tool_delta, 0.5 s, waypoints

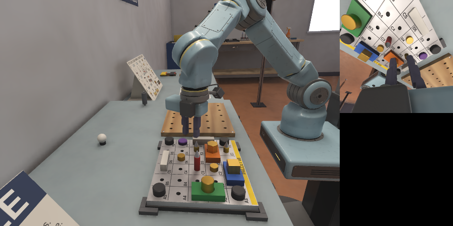R 52 251 472, 0 100 0, -80 0 60, 21. Base. Camera 359, -2 38 92, 100 5 0

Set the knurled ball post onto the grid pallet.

R387671490500499511513 B500500500
